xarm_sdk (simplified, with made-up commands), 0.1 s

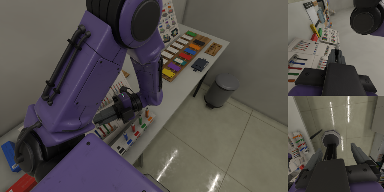R 380 -188 416, 0 0 -100, 0 -100 0, 94. L 185 289 253, -91 42 -1, 14 33 93, 11. Base. Head 36 54. Camera 109 43 674, 47 35 -81, 59 -81 0
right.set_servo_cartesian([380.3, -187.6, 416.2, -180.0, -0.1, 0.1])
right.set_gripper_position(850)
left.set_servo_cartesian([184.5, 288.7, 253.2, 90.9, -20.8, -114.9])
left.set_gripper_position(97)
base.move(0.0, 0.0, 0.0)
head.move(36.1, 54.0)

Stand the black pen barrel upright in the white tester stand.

right.set_servo_cartesian([380.2, -187.6, 416.2, -179.9, -0.1, 0.1])
left.set_servo_cartesian([180.0, 275.2, 238.4, 86.7, -34.4, -126.5])
left.set_gripper_position(0)
head.move(35.9, 53.9)
